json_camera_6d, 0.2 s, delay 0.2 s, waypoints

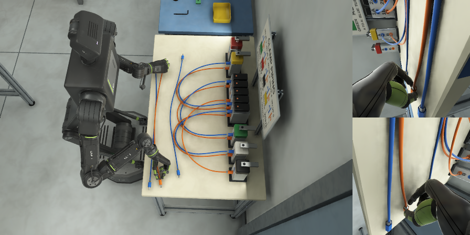R -81 298 1612, -7 99 15, 86 -2 51, 5, tips 15 32 124, 16 60 126, 6 44 71, -10 41 62, -21 39 56. L -72 -313 1899, 16 -45 88, -99 -12 12, 2, tips 14 -34 124, 16 -58 126, 6 -44 73, -10 -40 65, -21 -39 58. Base. Camera 1607, -1 -42 -91
{"right": {"position": [-0.081, 0.298, 1.612], "rotation": [-0.509, -0.160, 0.846, 0.858, -0.015, 0.513], "gripper": 0.005, "thumb": [0.015, 0.032, 0.124], "index": [0.016, 0.060, 0.126], "middle": [0.006, 0.044, 0.071], "ring": [-0.010, 0.041, 0.062], "little": [-0.021, 0.039, 0.056]}, "left": {"position": [-0.072, -0.313, 1.899], "rotation": [-0.049, 0.884, 0.464, -0.986, -0.118, 0.120], "gripper": 0.002, "thumb": [0.014, -0.034, 0.124], "index": [0.016, -0.058, 0.126], "middle": [0.006, -0.044, 0.073], "ring": [-0.010, -0.040, 0.065], "little": [-0.021, -0.039, 0.058]}, "base": [0.000, 0.000, 0.000]}

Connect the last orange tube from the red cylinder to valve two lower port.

{"right": {"position": [-0.082, 0.302, 1.612], "rotation": [-0.356, -0.171, 0.919, 0.934, -0.108, 0.341], "gripper": 0.014, "thumb": [0.015, 0.027, 0.124], "index": [0.015, 0.068, 0.126], "middle": [0.006, 0.044, 0.073], "ring": [-0.010, 0.040, 0.066], "little": [-0.021, 0.039, 0.057]}, "left": {"position": [-0.073, -0.313, 1.900], "rotation": [-0.049, 0.884, 0.464, -0.986, -0.118, 0.120], "gripper": 0.000, "thumb": [0.016, -0.041, 0.122], "index": [0.016, -0.054, 0.124], "middle": [0.006, -0.043, 0.070], "ring": [-0.010, -0.040, 0.062], "little": [-0.020, -0.040, 0.055]}, "base": [0.000, 0.000, 0.000]}
